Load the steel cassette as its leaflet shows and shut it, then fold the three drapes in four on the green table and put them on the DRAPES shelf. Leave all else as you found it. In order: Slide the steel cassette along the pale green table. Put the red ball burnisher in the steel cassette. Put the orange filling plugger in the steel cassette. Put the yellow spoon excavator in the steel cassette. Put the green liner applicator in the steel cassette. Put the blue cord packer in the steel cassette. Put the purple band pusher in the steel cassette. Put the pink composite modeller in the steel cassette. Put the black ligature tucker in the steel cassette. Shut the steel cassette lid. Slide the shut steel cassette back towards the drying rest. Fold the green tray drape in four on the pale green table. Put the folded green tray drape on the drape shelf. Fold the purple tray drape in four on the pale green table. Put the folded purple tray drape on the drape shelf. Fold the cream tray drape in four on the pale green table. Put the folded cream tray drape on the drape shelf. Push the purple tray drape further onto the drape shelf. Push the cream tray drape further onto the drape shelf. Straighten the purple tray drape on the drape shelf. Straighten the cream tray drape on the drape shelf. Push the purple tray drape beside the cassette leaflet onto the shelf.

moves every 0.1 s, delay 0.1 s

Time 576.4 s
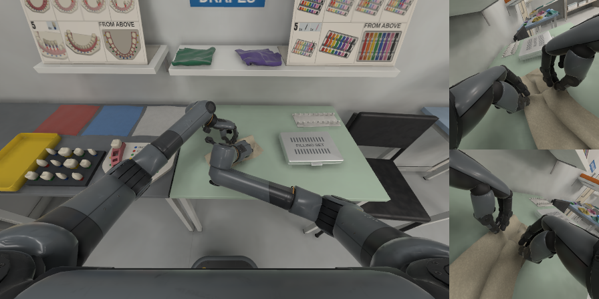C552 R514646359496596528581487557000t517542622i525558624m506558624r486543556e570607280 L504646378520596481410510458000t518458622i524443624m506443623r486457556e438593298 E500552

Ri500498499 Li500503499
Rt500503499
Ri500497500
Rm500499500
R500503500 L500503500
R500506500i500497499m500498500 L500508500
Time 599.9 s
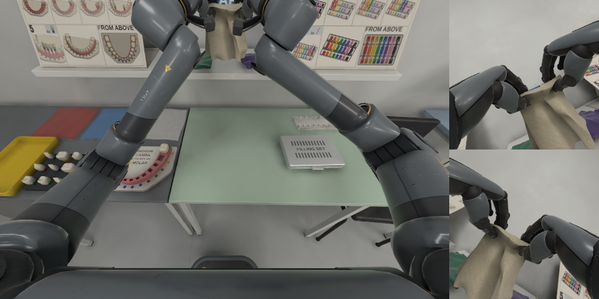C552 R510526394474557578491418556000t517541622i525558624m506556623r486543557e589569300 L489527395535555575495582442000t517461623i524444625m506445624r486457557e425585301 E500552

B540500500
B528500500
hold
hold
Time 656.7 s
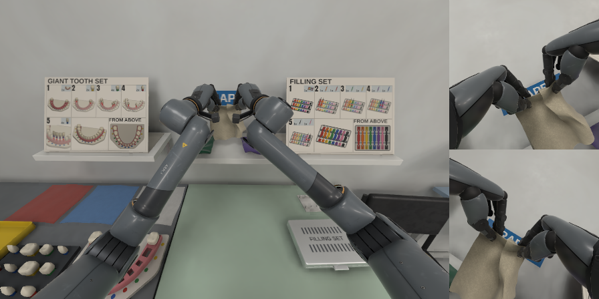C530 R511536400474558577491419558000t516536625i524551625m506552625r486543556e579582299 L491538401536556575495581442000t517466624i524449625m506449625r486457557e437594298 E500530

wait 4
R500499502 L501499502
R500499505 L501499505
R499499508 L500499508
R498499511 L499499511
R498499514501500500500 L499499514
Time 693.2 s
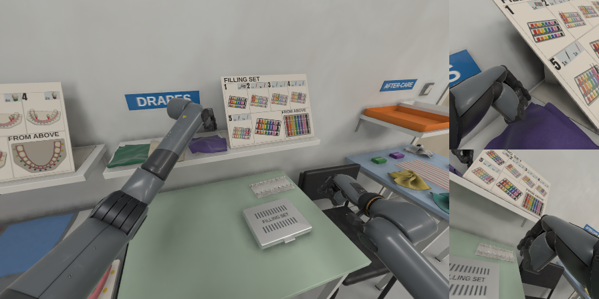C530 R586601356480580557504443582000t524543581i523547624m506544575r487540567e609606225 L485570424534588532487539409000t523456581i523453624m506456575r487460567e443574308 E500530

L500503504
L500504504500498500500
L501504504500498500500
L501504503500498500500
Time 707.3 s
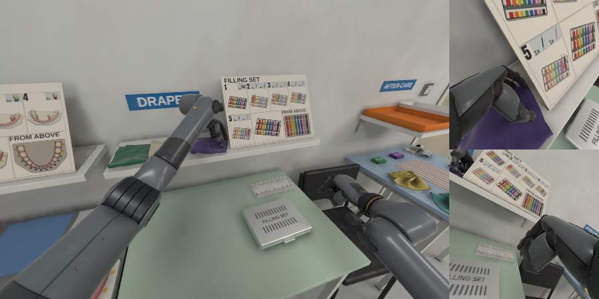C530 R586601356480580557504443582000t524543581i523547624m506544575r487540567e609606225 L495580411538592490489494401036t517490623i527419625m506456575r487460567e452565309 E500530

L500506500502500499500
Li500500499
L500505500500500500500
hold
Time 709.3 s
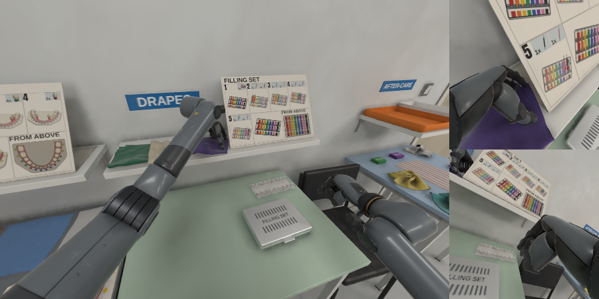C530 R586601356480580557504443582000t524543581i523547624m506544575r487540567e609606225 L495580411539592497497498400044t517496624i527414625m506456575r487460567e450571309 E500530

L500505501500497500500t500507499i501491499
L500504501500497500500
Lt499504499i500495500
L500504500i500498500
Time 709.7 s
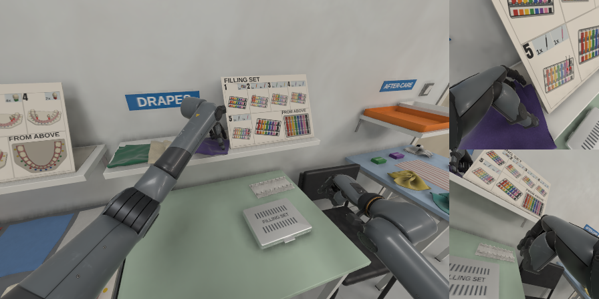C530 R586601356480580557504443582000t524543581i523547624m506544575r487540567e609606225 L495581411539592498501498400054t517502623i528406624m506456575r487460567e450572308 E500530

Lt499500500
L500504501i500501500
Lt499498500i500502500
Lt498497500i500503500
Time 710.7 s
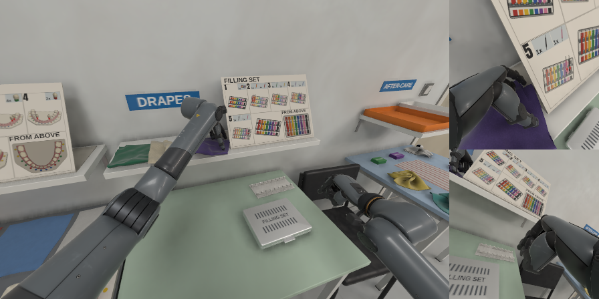C530 R586601356480580557504443582000t524543581i523547624m506544575r487540567e609606225 L495581411539592498501498400053t517502623i528407625m506456575r487460567e450572308 E500530

L499501501505500500500
L500501501505500500500i500498500
L499502502504501500500t500495501i500501500
Lt500496501i500501500
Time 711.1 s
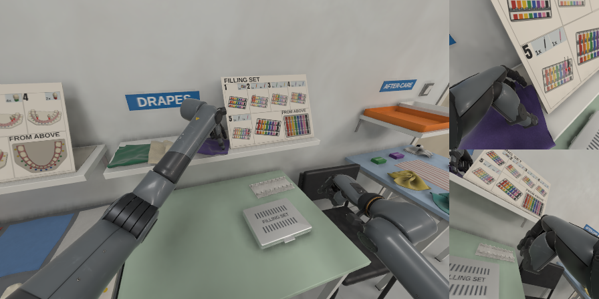C530 R586601356480580557504443582000t524543581i523547624m506544575r487540567e609606225 L495580411540592504501504400050t517500623i527410625m506456575r487460567e449575307 E500530

L498503503501502499500i500500499
L498503504501503499500t499491500i500504500m500500499r500500499
L498503505501503500500t499497500i500502500m500500501r500501500
L498502505501503500500t498496500i499505500m500500501
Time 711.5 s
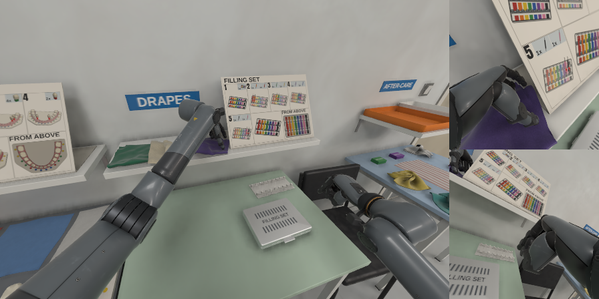C530 R586601356480580557504443582000t524543581i523547624m506544575r487540567e609606225 L495580411541591504498505400048t519498624i527411625m506456575r487459567e448575307 E500530

L498502504501503500500t498496500
L498502504502503500500i500504500
L498502504502504500500i500503500m500500499r500499500
L498502504501504500500t498496500i500504500
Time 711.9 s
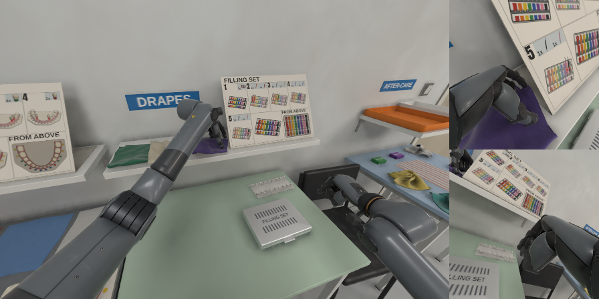C530 R586601356480580557504443582000t524543581i523547624m506544575r487540567e609606225 L494580412541591503493506400043t519496624i527416625m506456576r487460567e448573308 E500530

L498502504501504500500t498496500
L497502504501504500500t498496500
L498502503501503500500
Lt498496500
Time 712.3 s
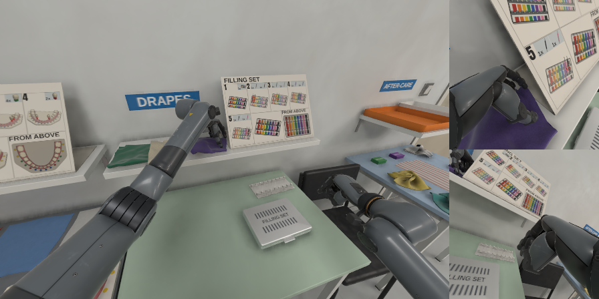C530 R586601356480580557504443582000t524543581i523547624m506544575r487540567e609606225 L494580413541591501487506401039t519493624i527420625m506456575r487459567e448571308 E500530

Lt498496500
L499502502
Lt498496500
Lt498498500i500503500
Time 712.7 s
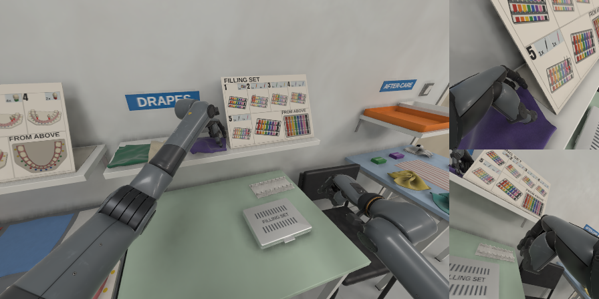C530 R586601356480580557504443582000t524543581i523547624m506544575r487540567e609606225 L494580414541591500486507401037t519491624i527420625m506456575r487459567e448570309 E500530

L499502501t498493500i499508500m500500499r500500498
Lt498497500i500499500m500500501r500501500
Lt498497500i500497500
Lt498498500m500500501r500500501
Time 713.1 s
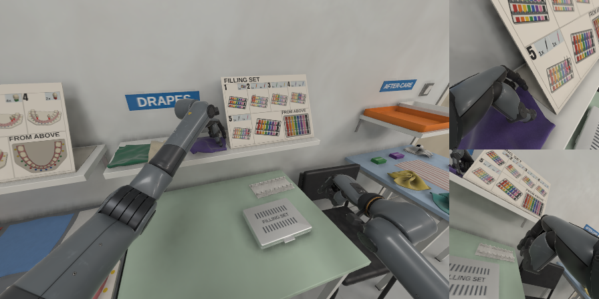C530 R586601356480580557504443582000t524543581i523547624m506544575r487540567e609606225 L494580414541591500486507401032t518488624i526423625m506456575r487460566e448571309 E500530

Li500499500
L499502502500500500500t497497500
L499503502497500501500
L499503503495499502500
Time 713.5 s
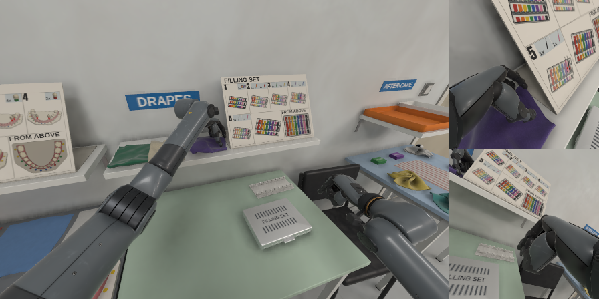C530 R586601356480580557504443582000t524543581i523547624m506544575r487540567e609606225 L494580414541591500486506401033t518488624i527421625m506456575r487460567e449570309 E500530

L500503503493498502500
L500503503492498502500t497498499
L500502502494498502500
L500501502496498502500
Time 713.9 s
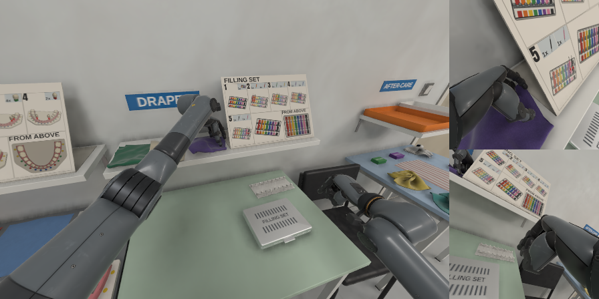C530 R586601356480580557504443582000t524543581i523547624m506544575r487540567e609606225 L494580414539592490488495401031t516486623i526421625m506456575r487460567e453560310 E500530

L499502501496499501500t501501500
L499503501i500499500
hold
Lt501501500
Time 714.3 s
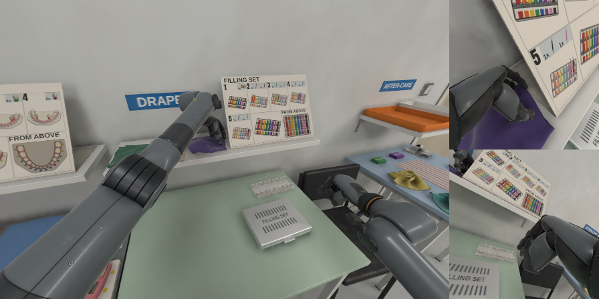C530 R586601356480580557504443582000t524543581i523547624m506544575r487540567e609606225 L494580414538592487489491401031t516486623i526421625m506456575r487460567e458551309 E500530

hold
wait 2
L500504499499498501500t500502500i500496500
L500504498500496500500i500496501
L500503497500496500500t500504501i500494501
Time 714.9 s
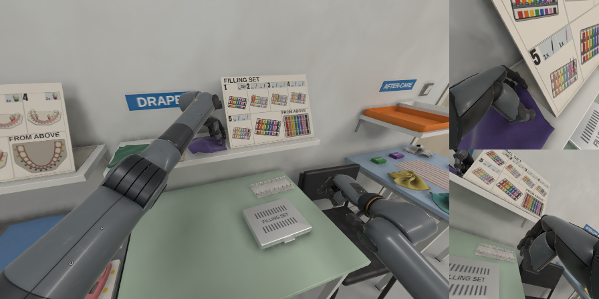C530 R586601356480580557504443582000t524543581i523547624m506544575r487540567e609606225 L494580414538592488490491401032t516487623i527421625m506456575r487460567e457553310 E500530

L500503497500496500500
L500503497500495500500t501504500i501493500
L500503497500495500500
L500503497500496500500t500503499i501492499
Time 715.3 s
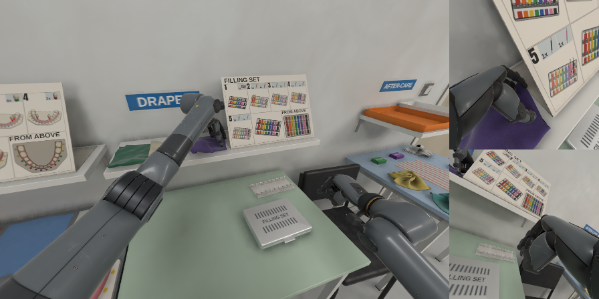C530 R586601356480580557504443582000t524543581i523547624m506544575r487540567e609606225 L494580413539592492497493400038t517491624i527417626m506456575r487460567e453563310 E500530

L500503498500497500500t500502500
L500503498500497500500t500503500i501493499
L501502498500496500500
L501502497t500504500i501494500
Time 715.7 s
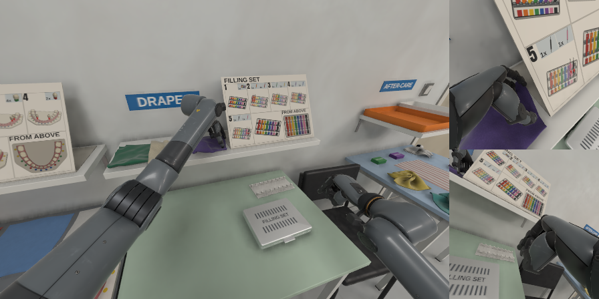C530 R586601356480580557504443582000t524543581i523547624m506544575r487540567e609606225 L495580412539592495502494400044t517494623i527410625m506456575r487460567e452568309 E500530

L501502497499497500500t500503500
L501501497499497500500t500504500i501495500
L501502498500497500500
L501502498500497500500t500504500i500496500
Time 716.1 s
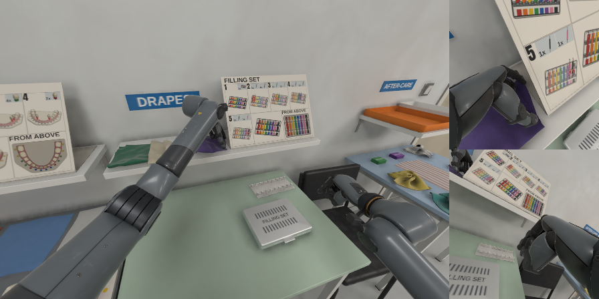C530 R586601356480580557504443582000t524543581i523547624m506544575r487540567e609606225 L495580410540592497507494400051t517498623i528405625m506456575r487460567e451570308 E500530

L501502497i500497500
L501502498500498500500t500502500i500499500
Li500501500
L500501500499500500500t500495501i500505501m500500499
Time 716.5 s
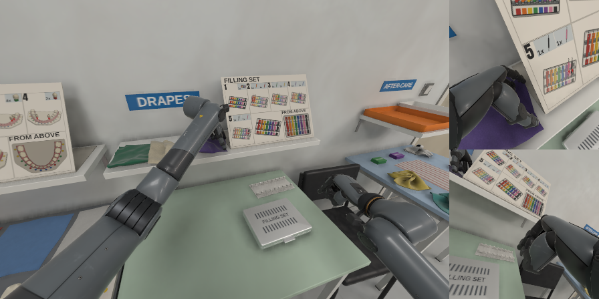C530 R586601356480580557504443582000t524543581i523547624m506544575r487540567e609606225 L496581409540592499510495401056t517501623i528402625m506456575r487460567e451573308 E500530

Lt500489501i499511502m500500497r500500497
L500502500t501485501i499516502
Lm500500497r500500497
L500503499t500495500i499509501m500500497r500500497
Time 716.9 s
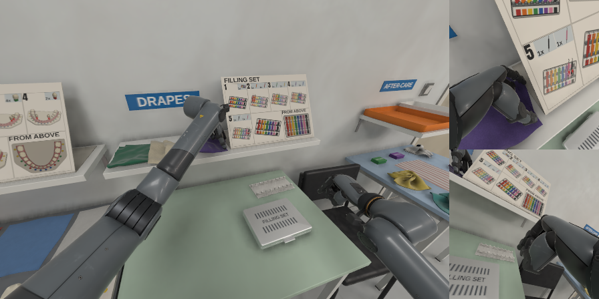C530 R586601356480580557504443582000t524543581i523547624m506544575r487540567e609606225 L496580410540592499510495401044t517492624i528407626m506456573r487460565e451573308 E500530

Li500505499m500500497r500500497
Lt499502499i500502499m500500497r500500497
Lt500504499i500501499r500500499
L500503499t499508500i500497500m500500502r500500502
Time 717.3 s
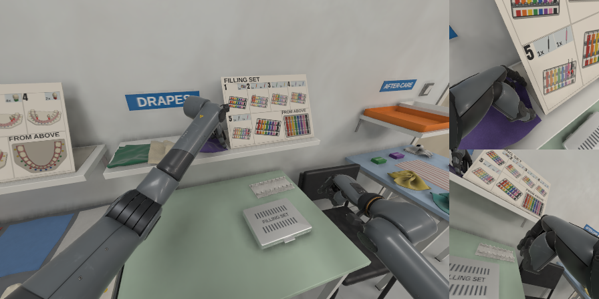C530 R586601356480580557504443582000t524543581i523547624m506544575r487540567e609606225 L496580410540592500510495401037t517488624i527412625m506456569r487460561e451573308 E500530

Lt500513500i501494500m500500505r500500505
L499502499t500513500i501493500m500500506r500500506
Li501493499r500500504
Li501494499
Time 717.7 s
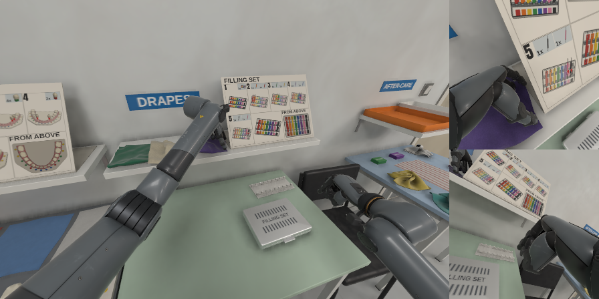C530 R586601356480580557504443582000t524543581i523547624m506544575r487540567e609606225 L496580409540592499510495401052t517500624i528408625m506456573r487460565e451573308 E500530

Lt500503499i501493499
Lt500503500i501493500
L500501500t500502500
hold
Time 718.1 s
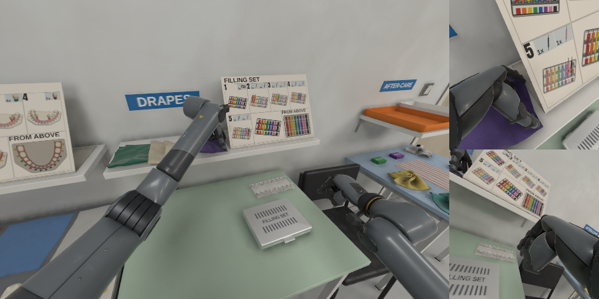C530 R586601356480580557504443582000t524543581i523547624m506544575r487540567e609606225 L495581409540592499510494401061t517506624i529399625m506456575r487460567e451573308 E500530

Lt500502499i500498499
L501502500
Lt500504499i500496499
L501501499
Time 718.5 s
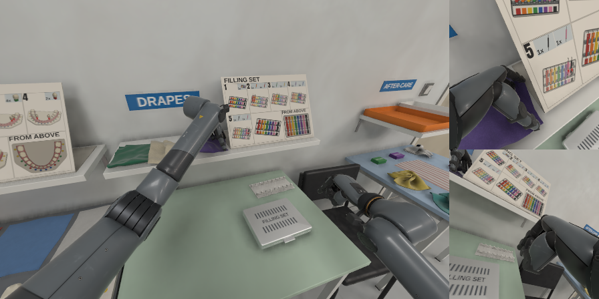C530 R586601356480580557504443582000t524543581i523547624m506544575r487540567e609606225 L496581409540592499510495401064t517508623i529398625m506456575r487460567e451574308 E500530

hold
hold
L500501500t500502499i500496498
hold
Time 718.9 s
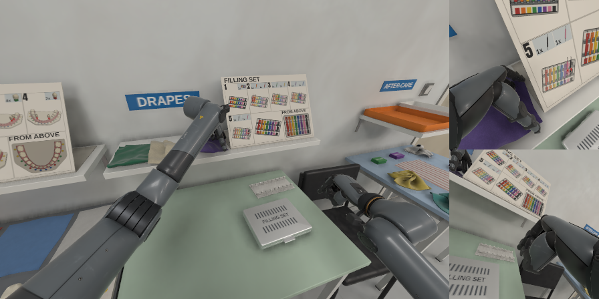C530 R586601356480580557504443582000t524543581i523547624m506544575r487540567e609606225 L496581408540592499510494401068t517511623i529395624m506456575r487460567e451574307 E500530

L500501500
hold
L501502500i500496498
hold
L500501500
hold
L500502500
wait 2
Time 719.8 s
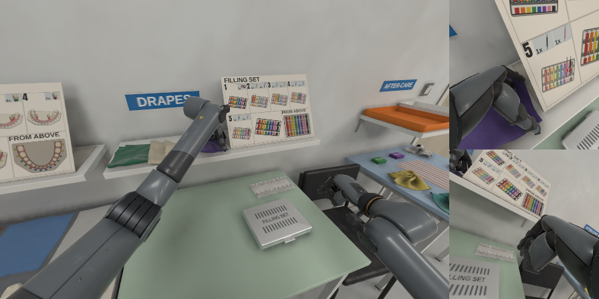C530 R586601356480580557504443582000t524543581i523547624m506544575r487540567e609606225 L496581408540592499510495401071t516513622i529395624m506456575r487460567e451574307 E500530

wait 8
Li500497499
hold
hold
Li500499499
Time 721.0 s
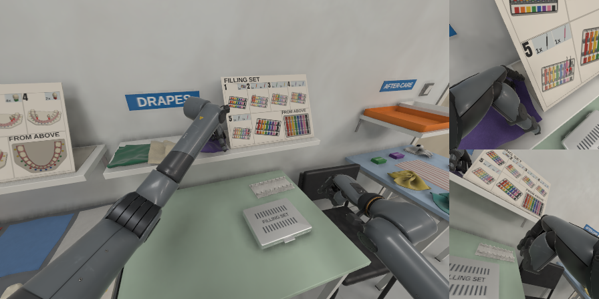C530 R586601356480580557504443582000t524543581i523547624m506544575r487540567e609606225 L496581408540592499510495401072t516513622i529392623m506456575r487460567e451574307 E500530

Li500501500
hold
L501501500i500503501
hold
Li500504502
L500502500
